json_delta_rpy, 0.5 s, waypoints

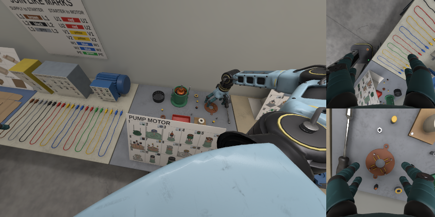R 365 -538 69, 0 0 -100, 27 96 0, 89, tips 19 -53 131, 19 53 131, -19 53 131, -19 -53 131. L 399 382 354, 0 0 -100, 100 0 0, 112, tips 19 66 131, 19 -66 131, -19 -66 131, -19 66 131. Base. Head -26 57. Camera 115 -31 685, 49 -23 -84, -43 -90 0

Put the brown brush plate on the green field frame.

{"right": {"position": {"x": 0.4, "y": -0.4, "z": -48.5}, "rotation": {"roll": 0.0, "pitch": 0.0, "yaw": 1.1}, "thumb": {"thumb_x": 0.0, "thumb_y": -0.6, "thumb_z": 0.7}, "index": {"index_x": 0.0, "index_y": 0.4, "index_z": -0.1}, "middle": {"middle_x": 0.0, "middle_y": 0.4, "middle_z": -0.1}, "ring": {"ring_x": 0.0, "ring_y": -0.4, "ring_z": -0.1}}, "left": {"position": {"x": 0.0, "y": 0.1, "z": 0.0}, "rotation": {"roll": -0.1, "pitch": 0.0, "yaw": 0.0}}, "head": {"pan": 0.1, "tilt": 0.0}}
